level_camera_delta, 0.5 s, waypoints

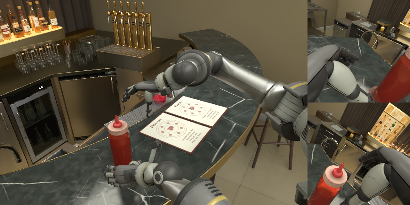R -75 401 678, -39 92 -1, -80 -34 49, 81, tips 13 -10 103, 18 89 104, 4 89 105, -11 90 102, -24 87 86. L -118 532 547, -20 54 82, 97 0 24, 81, tips 13 11 103, 18 -86 105, 3 -90 106, -10 -90 102, -24 -88 86. Camera 1786, -2 50 87, 100 5 0

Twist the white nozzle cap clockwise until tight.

done
